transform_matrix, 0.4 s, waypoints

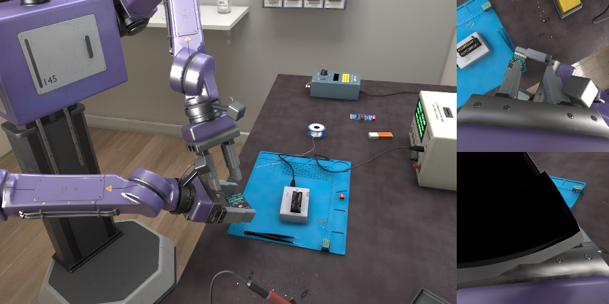R 630 21 85, 41 79 -45, 87 -48 -5, 80. L 626 -15 166, 38 -10 -92, -28 -96 -1, 39. Camera 1009 -464 615, -53 64 -55, 79 62 -4
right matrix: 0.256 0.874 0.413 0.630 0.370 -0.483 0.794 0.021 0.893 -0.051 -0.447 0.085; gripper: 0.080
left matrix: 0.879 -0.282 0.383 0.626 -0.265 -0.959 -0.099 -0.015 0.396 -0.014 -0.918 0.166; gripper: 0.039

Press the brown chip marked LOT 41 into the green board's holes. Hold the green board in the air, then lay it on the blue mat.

right matrix: 0.257 0.810 0.527 0.625 0.379 -0.586 0.716 0.048 0.889 0.016 -0.457 0.067; gripper: 0.070
left matrix: 0.882 -0.266 0.390 0.622 -0.244 -0.964 -0.107 -0.017 0.404 0.000 -0.915 0.171; gripper: 0.042
